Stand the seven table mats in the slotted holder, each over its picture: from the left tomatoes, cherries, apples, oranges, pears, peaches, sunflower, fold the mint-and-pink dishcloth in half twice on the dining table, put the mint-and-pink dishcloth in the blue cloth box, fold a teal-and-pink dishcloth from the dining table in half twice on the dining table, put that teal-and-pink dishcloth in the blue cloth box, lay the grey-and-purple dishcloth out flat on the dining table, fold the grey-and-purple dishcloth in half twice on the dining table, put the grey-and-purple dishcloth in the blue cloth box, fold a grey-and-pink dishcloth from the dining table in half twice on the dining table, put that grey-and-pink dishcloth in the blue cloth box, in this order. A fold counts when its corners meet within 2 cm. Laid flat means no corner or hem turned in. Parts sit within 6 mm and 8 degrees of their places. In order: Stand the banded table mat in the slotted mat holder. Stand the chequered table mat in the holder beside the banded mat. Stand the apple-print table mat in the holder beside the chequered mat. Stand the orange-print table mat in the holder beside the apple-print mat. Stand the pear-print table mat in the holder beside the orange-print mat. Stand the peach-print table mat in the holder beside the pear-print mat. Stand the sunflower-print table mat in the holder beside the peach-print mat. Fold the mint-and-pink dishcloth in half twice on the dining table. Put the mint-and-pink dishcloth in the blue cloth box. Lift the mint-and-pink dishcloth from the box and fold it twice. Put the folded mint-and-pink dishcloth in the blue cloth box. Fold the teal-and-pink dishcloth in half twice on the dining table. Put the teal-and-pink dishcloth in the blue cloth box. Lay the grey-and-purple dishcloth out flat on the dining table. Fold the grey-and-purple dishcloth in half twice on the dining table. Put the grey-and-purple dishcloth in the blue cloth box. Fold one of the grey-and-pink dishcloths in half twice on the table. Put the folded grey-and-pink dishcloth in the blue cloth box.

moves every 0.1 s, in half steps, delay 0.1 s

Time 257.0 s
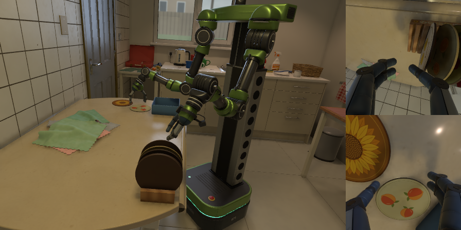C521 R439635659501600500589499546101t500440646i512558646m488558647e534596641 L502599445448582525488522403034t500526646i512475647m488474647e583587506

R504514497 L489570591526496519500
R502514496 L492568596528494520500
R502512496 L496566598528492520500
R502510496 L500564601530492520500
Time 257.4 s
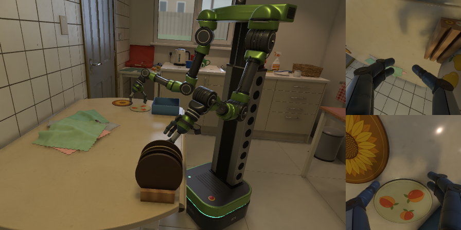C521 R439637658501600500589499546101t500440646i512558646m488558647e535596641 L500609460440572534488534407037t500527646i512474647m488473647e591593516

R502508498 L506560603532492520500
R504506497 L511556606534490518500
R505504495 L515552607536488518500
R505502493 L519548605536488517500
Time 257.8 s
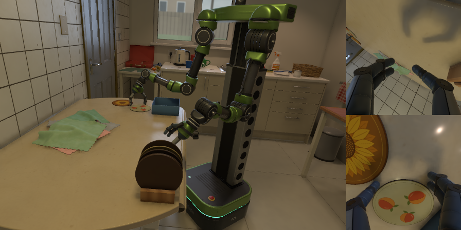C521 R440639658501600500589499546101t500440646i512558646m488558647e536596640 L501619478430558543489550414037t500527646i512474647m488473647e602597529

R505502491 L524544604536486517500
R506500487t500501500 L528540600537486515500
R504500480 L533534597538484515500
R502500468 L537528593539484513500
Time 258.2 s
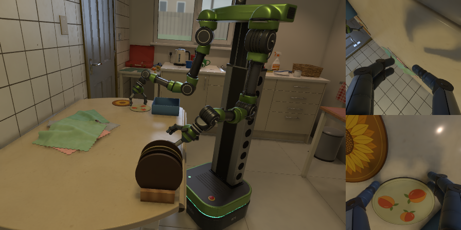C521 R440639656501600500589499546101t500440645i512558646m488559647e537596640 L505626496422541547491566426037t500527646i512474647m488473647e614598540

R499500456500498500500 L539526589539484513500
R497500445500496500500 L542522584537482511500
R497500443500496500500 L545518578537480511500
R497500443500496500500m500499499 L549514575537480509500
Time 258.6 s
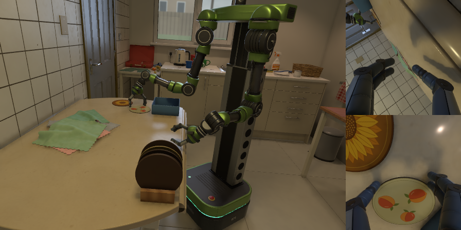C521 R439639648501600500588499547101t500441645i512558646m488559647e538597638 L511630511415525545493581442037t500527646i512474647m488473647e626597551

R497500443500496500500 L552512571537480507500
R497500443500496500500 L553510565537480507500
R497500443500496500500 L555508561538480505500
R497500443500496500500m500500501 L558506555538478505500
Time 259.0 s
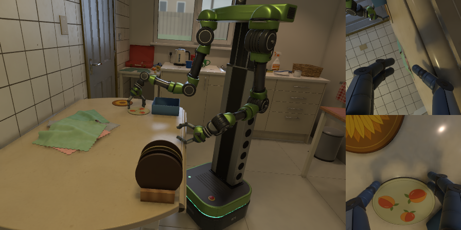C521 R438639638501600501587499549100t500441645i512558646m488558646e538597636 L520631522409513539496592460037t500527646i512474647m488473647e638593560

R497500443500496500500 L560504554536478504500
R499500443500494498500 L560504550536478502500
R501500442498494498500 L563502546536478502500
R503500442498492500500 L563504542536476500500
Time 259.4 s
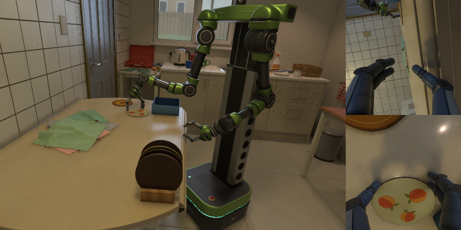C521 R438639628501600501586499552101t500441645i512558646m488559647e537597635 L530632530404504528499598481037t500527646i512474647m488473647e650587567

R507500442500492500500t500499500m500499500 L558512537534476500500
R509500441500490500500 L541532529526480499500
R513498439500488500500m500498500 L520552521518486500500
R516500435500486500500 L503552510510494501500
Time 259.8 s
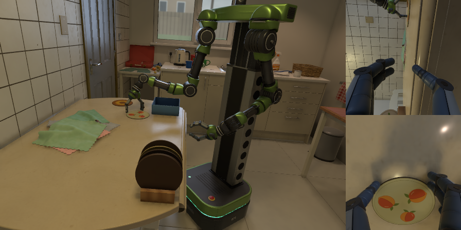C521 R439639618501600501583499556101t500440645i512558646m488558647e538597633 L537636536401501516501600497037t500527646i512474647m488473647e659582568

R520500436500484500500 L493542505
R522498436500484500500 L494524501502500500500
R526498437500482500500t500501500
R530498437498482500500
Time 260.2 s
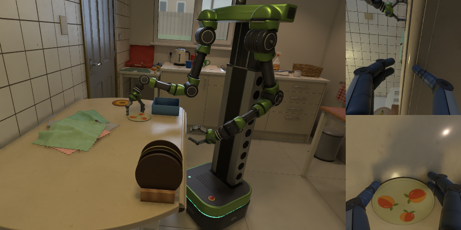C521 R442639607501600501577499564101t500440645i512558646m488558647e539597631 L536642536401500515500600500037t500527646i512474647m488473647e658583565

R532500439498480500500
R533500442498480500500
R533500442500478500500m500501500
R535498442500478500500
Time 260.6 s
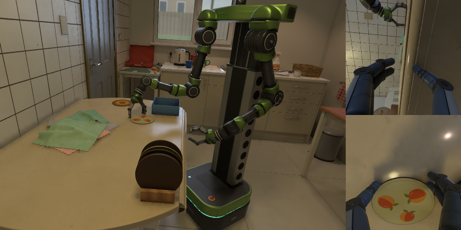C521 R448639595501600501567499574101t500441645i512558646m488558647e541597630 L536642536401500515500600500037t500527646i512474647m488473647e658583565

R535498442500480500500
R535498442500480500500
R535500442500480500500
R537500442500480500500
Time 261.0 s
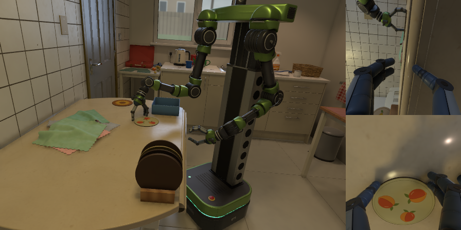C521 R453639587500600501559499581101t500441645i512558646m488559647e543598629 L536642536401500515500600500037t500527646i512474647m488473647e658583565

R539498442498480500500
R541498445498480500500
R541498449498482500500
R542500451500484500500
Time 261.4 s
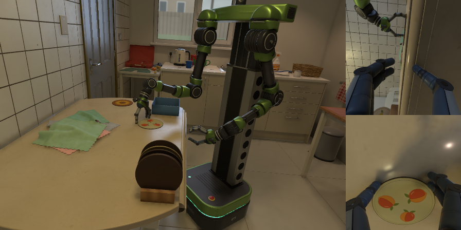C521 R461638576500600501548499588101t500441645i512558646m488559647e545598629 L536642536401500515500600500037t500527646i512474647m488473647e658583565

R542500453500484500500
R544500453500484498500
R544498455500484498500
R546498457498484500500
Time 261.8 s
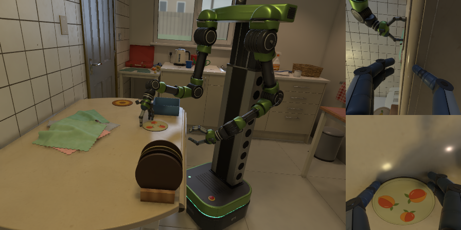C521 R467639569501600502541498591101t500441645i512558646m488559647e546598628 L536642536401500515500600500037t500527646i512474647m488473647e658583565

R545498459498486500500
R547500459498486500500
R547500459500486500500m500499500
R549500460500486500500
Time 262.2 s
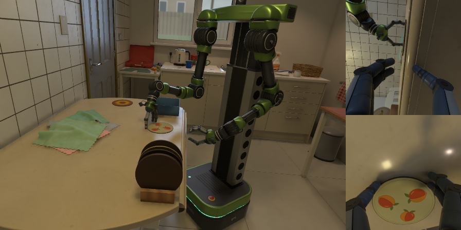C521 R475639561500600501533499594101t500441645i512558646m488559647e548598628 L536642536401500515500600500037t500527646i512474647m488473647e658583565

R549498460500486500500
R549500462500486500500
R549500462500486500500
R549500462498486500500
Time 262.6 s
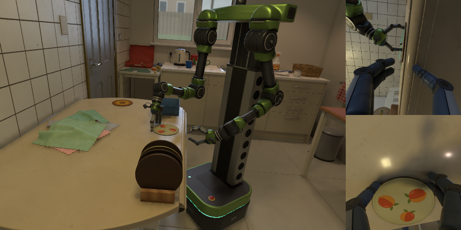C521 R483639554500600502525498597100t500441645i512558646m488558647e549598628 L536642536401500515500600500037t500527646i512474647m488473647e658583565

R549498462498488498500
R545498463500488498500
R540498467500488500500
R536500472500488500500
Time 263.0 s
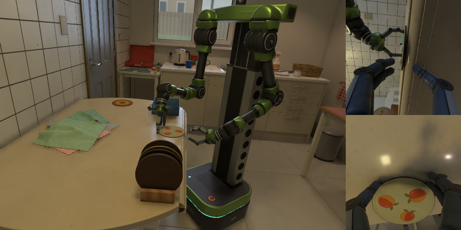C521 R491638547500600502517498599100t500441645i512558646m488558646e550598628 L536642536401500515500600500037t500527646i512474647m488473647e658583565

R531500478498488500500
R529500479498488500500
R526500481500488500500
R526500481500488500500
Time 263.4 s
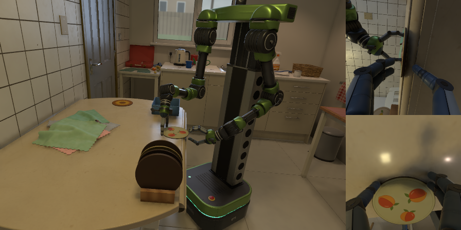C521 R496639544500600501510499599100t500441645i512558646m488558646e550598627 L536642536401500515500600500037t500527646i512474647m488473647e658583565

R522500485500490500500
R518500488
R513498494500496500500
hold
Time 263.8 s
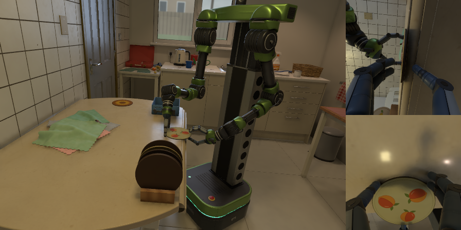C521 R499639541500600502506499600101t500441645i512558646m488558646e550598627 L536642536401500515500600500037t500527646i512474647m488473647e658583565

hold
R502500500
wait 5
L500500500
hold
hold
R500496500 L498498502t500494500i500505500m500506500
R498492502
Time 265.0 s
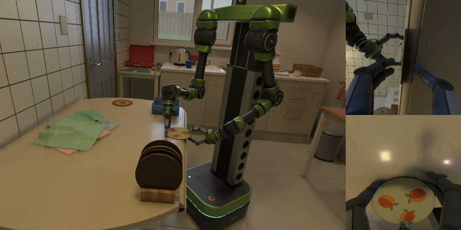C521 R499638541500600502505498600101t500441645i512558646m488558646e550598626 L536642536401500515500600500035t500526646i512474647m488474647e658583565

R498484502 L498498502i500505500m500506500
R496476502 L498500502t500494500i500505500m500506500
R494468501 Lt500494500i500505500m500506500
R489464505 Lt500494500i500505500m500506500
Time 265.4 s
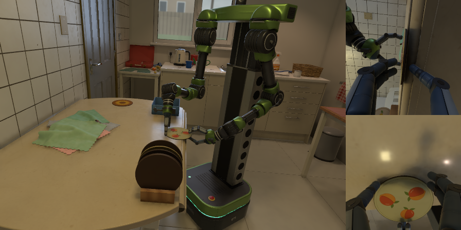C521 R498634541500600501505499600100t500441645i512558646m488558647e549598626 L536642536401500515500600500018t500518646i512481647m488483647e658584564

R478462513500502500500 Lt500494500i500505500m500506500
R465464526500506500500 Lt500494500i500505500m500506500
R444470546500512500500 Lt500494500i500505500m500506500
R428480564500516500500 Lt500494500i500505500m500506500
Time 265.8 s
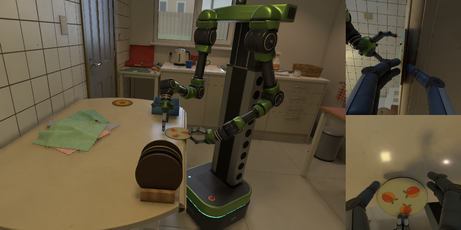C521 R493629545500600501508499600100t500441645i512558646m488558647e548598625 L536642536401500515500600500007t500511646i512486647m488489647e658584564

R416488574500520500500 Lt500494500i500505500m500506500
R412490578500520500500 Lt500499500i500506500m500502499
R412490578500520500500 Li500506500
R416490574500518500500 Lt500492497i500504498m500508497
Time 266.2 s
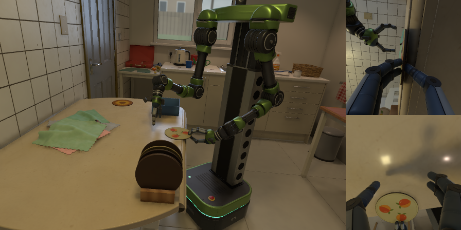C521 R478627558501600501520499598100t500441645i512558646m488558647e546598626 L536642536401500515500600500002t500510647i512491647m488491647e658584564

R441494553502514500500 Lt500479489i500512493m500516493
Lt500469481i500520488m500524488
R493498509 Lt500468479i500524487m500527486
Lm500527485
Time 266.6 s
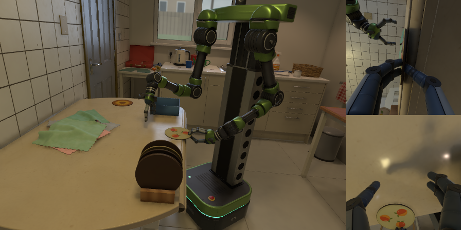C521 R471626565501600501526499597100t500441645i512558646m488558647e543597626 L536642536401500515500600500000t500507645i512492646m488492647e658584564

Lt500470480
R498498504 L502498500
R473496525500506500500 L500494500
R443494552500514500500 L500488500
R423492571500518500500 L500476500
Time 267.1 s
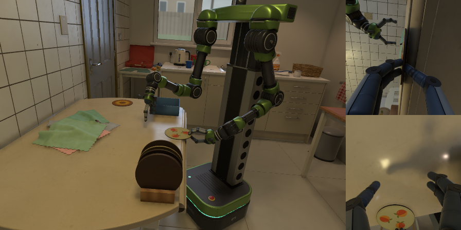C521 R468626567501600501527498596100t500441645i512558646m488558647e542597626 L536642536401500515500600500000t500507645i512492646m488492647e658583564

R416492580500520500500 L502464500
R415492584500520502500 L502452500
R419494587500520502500 L500444500498500500500
R423492587500518502500 L493438491492504501500
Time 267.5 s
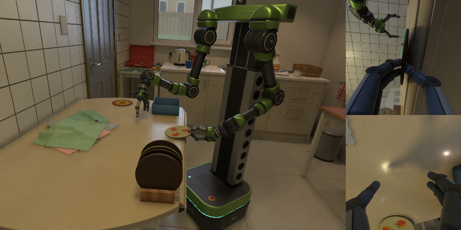C521 R454625580501600501538499592100t500441645i512558646m488558647e535596627 L536636536401501515500600500000t500506645i512491646m488492647e660582565

R425494590500518500500 L482436482486510500500
R426494592502518500500 L472444468478516501500
R428498594502518500500 L463456459472520501500
R432498596502516502500 L459464453468522500500
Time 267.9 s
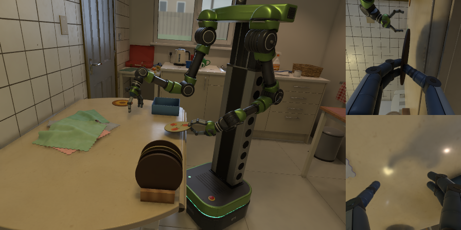C521 R441624596501600501548499588100t500441645i512558646m488558647e528594629 L532626533402502521500600491000t500506645i512491647m488492647e655584568

R436498597500516502500 L458466447466522500500t500471481i500525486
R440498599500516502500 L458464445466522500500
R441500602500516500500 L461462443464522500500
R445502602502516500500 L461460441464520498500
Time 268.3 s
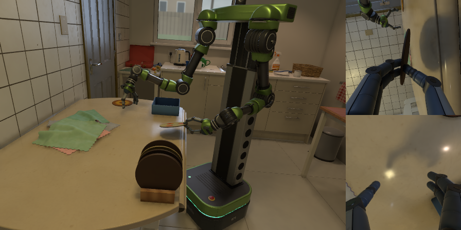C521 R429624613501600500557499582100t500441645i512558646m488558647e521592633 L525620524406508533498596471000t500506645i512491646m488492647e642590565

R447502604502514500500 L461460437464520496500
R449502605502514500500 L462458433465520494500
R451502607502514500500 L464456431465520494500
R451502607502514502500 L466456429465518494500
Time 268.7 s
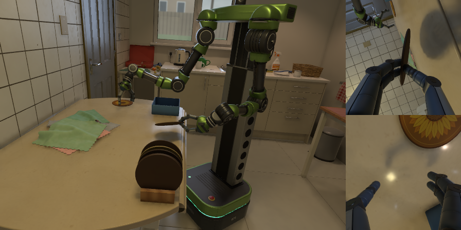C521 R419625633502600500564498577100t500441645i512558646m488558647e513588638 L517612512412520542495586449000t500506645i512491646m488492647e630596556

R453502607500514502500 L467456427465518492500
R453502605500514502500 L469456424463518491500
R453502605500514500500 L469454422463518489500
R453504605502512500500 L472456418463516489500
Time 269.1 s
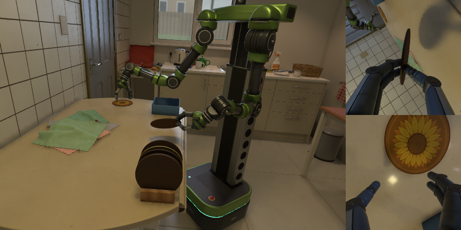C521 R411626649501600500570499572100t500441645i512558646m488558647e505583645 L512606501417532546493575434000t500506645i512491646m488492647e617598544

R451504607502512500500 L474456414465516488500
R453502607502514502500 L476460413465516486500t500472482i500525485
R453500605502514502500 L477460411465516486500
R458500598500514502500 L479460409464514483500
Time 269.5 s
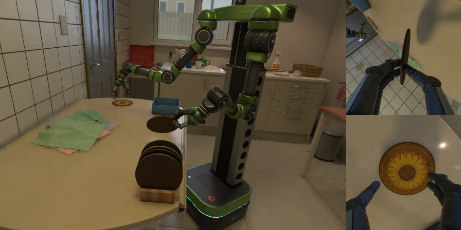C521 R402627670502600500576499565100t500441645i512558646m488558647e496575654 L507599484426550545490559419000t500506645i512491646m488492647e604598530

R463500586500510502500 L483460405464512482500
R472500563500508502500 L486462402464512482500
R483500544502506500500 L488464400466512480500
R491498521 L492466396466512478500
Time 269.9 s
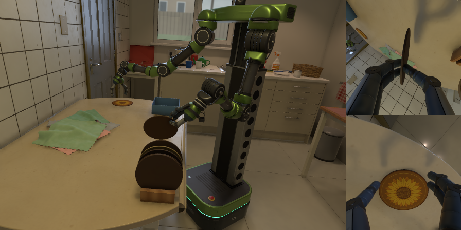C521 R396628682501600500579499561100t500441645i512558646m488558647e489566661 L504594470434564539489544411000t500506645i512491646m488492647e592593517

L495468395466510478500
L499472395467508476500
L501476395469508476500
L504482402471506476500
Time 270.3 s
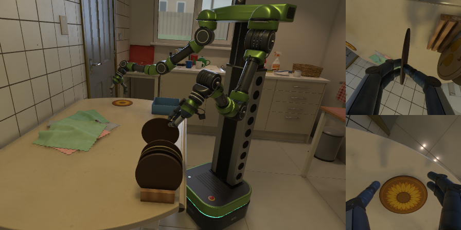C521 R395628683502600501580498560100t500441645i512558646m488558647e488564661 L503589449448581528488525404000t500506645i512491646m488492647e582586505

L507488412475506477500
L508492434482504482500
L506494454487502488500
L505496476493500495500
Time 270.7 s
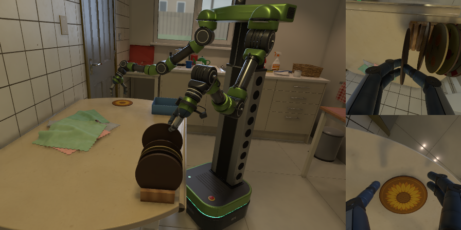C521 R395628683502600501580498560100t500441645i512558646m488558647e488565661 L504587437459589519487515402000t500506645i512491646m488492647e577581498

hold
hold
hold
hold
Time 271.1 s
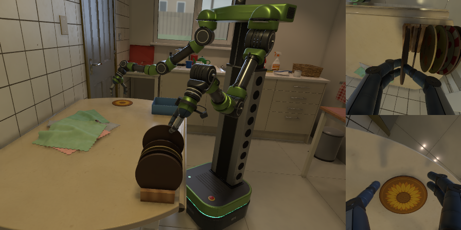C521 R395628683502600501580498560100t500441645i512558646m488558647e489565661 L504587435459590517488513402000t500506645i512491646m488492647e577581498

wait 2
R504496498 L504498498
hold
R504496498
hold
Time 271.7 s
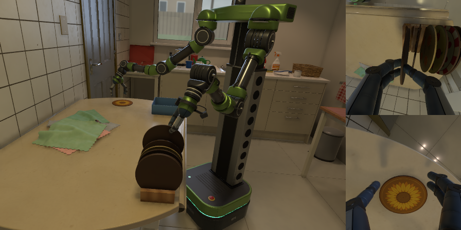C521 R395628683502600501580498560100t500441645i512558646m488558647e489565661 L504587435459590517488513402000t500506645i512491646m488492647e577581498

hold
L502504498498500500500
L502506498496500500500t500473483i500526485
L502512498494502499500
L502514498492502501500
L502516498
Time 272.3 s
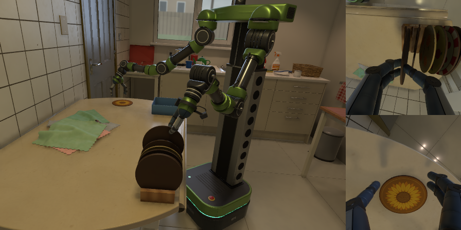C521 R395628683502600501580498560100t500441645i512558646m488558647e489565661 L504589435460590515487511401000t500506645i512491646m488492647e577582499

L502516498496500502500
L502512498
L502508498
hold
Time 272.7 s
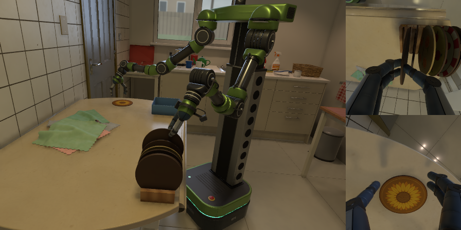C521 R395628683502600501580498560100t500441645i512558646m488558647e489565661 L504591435460590513487508401000t500506645i512491646m488492647e578583501

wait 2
L502500500
L502502500
L502504500
L502506500
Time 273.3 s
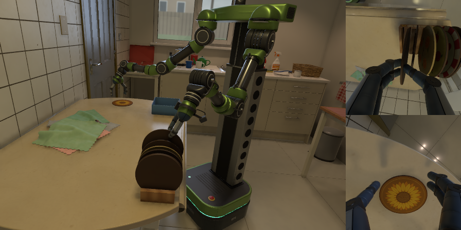C521 R395628683502600501580498560100t500441645i512558646m488558647e489565661 L503592435459590513487508401000t500506645i512491646m488492647e579583501

L502508500500498500500
L502508500
L502508500
L504508500
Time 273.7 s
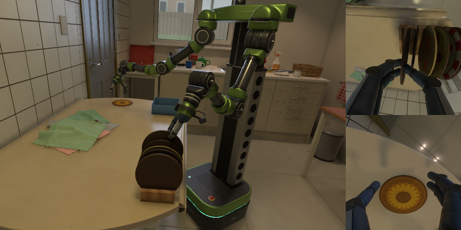C521 R395628683502600501580498560100t500441645i512558646m488558647e489565661 L503593435459591513488508401000t500506645i512491646m488492647e579583501

L504506500
L504504500
hold
hold
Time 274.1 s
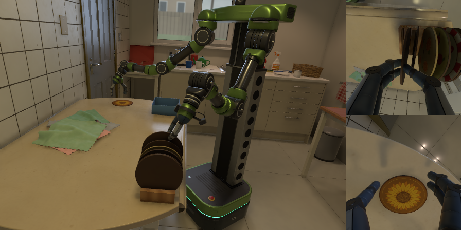C521 R395628683502600501580498560100t500441645i512558646m488558647e489565661 L503594435460591513488508401000t500506645i512491646m488492647e579584502

hold
L502502500498500500500
L502504500t500473484i500527484m500528485
L504506502
L504508502498500502500
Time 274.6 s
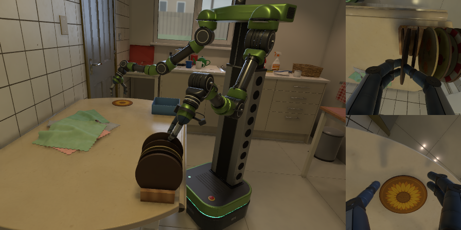C521 R395628683502600501580498560100t500441645i512558646m488558647e489565661 L503595435460591512488508401000t500506645i512491646m488492647e579584502

hold
L502506500
hold
hold
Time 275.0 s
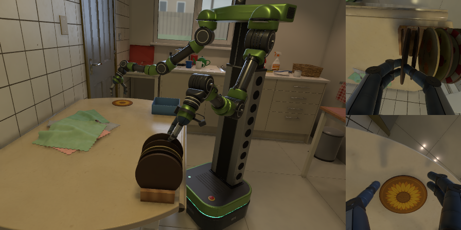C521 R395628683502600501580498560100t500441645i512558646m488558647e489565661 L503596435459591511488507401000t500507645i512491646m488492647e580585503

hold
hold
Lt500506500i500489500m500489500
Lt500509500i500490498m500490498
Lt500511500i500490498m500490498
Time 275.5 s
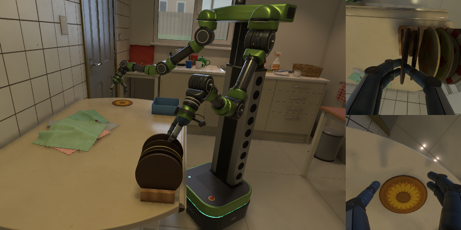C521 R395628683502600501580498560100t500441645i512558646m488558647e489565661 L503596435459591511488507401009t500512645i512485645m488485646e580585503

Lt500507500i500488499m500488499
Lt500500501i500492502m500492501
Lt500496500i500496502m500495501
Lt500496501m500499501
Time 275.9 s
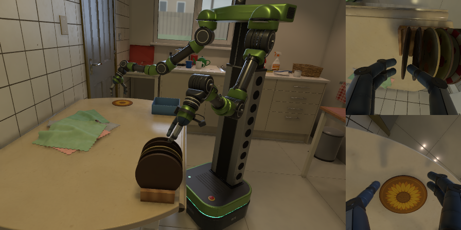C521 R395628683502600501580498560100t500441645i512558646m488558647e489565661 L503596435459591511488507401021t500515645i512476646m488477646e580585503

hold
hold
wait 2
R502500498 L504494498
R502502498 L506488499
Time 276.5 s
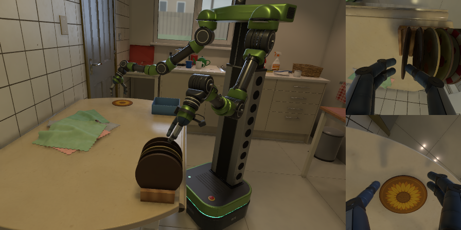C521 R395628683502600501580498560100t500441645i512558646m488558647e489565661 L503596435459591511488507401018t500512646i512477646m488477647e580585503

R502508498 L508474499
R504512497 L510464501
R504520497 L511456509502500502500
R505522495 L509460521507500505500
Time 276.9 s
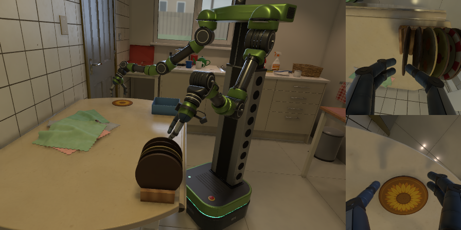C521 R396631683502600501580498560100t500441645i512558646m488558647e489565661 L505590436459590512488507401018t500512646i512477646m488477647e579584502

R505522495 L501496544513500512500
R505516495 L493532560518500514500
R504510497 L492540551515500512500
L497524528
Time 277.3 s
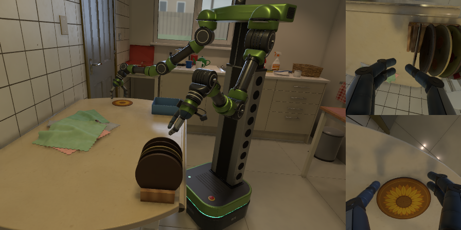C521 R396634682502600501580498560100t500441645i512558646m488558647e489565661 L504593444453586519487514402018t500512646i512477646m488477647e582587506

hold
hold
L502500500
L502504504502500502500t500510500i500502501m500502500
R504502498 L496524530509500507500t500515500i500497501m500497500
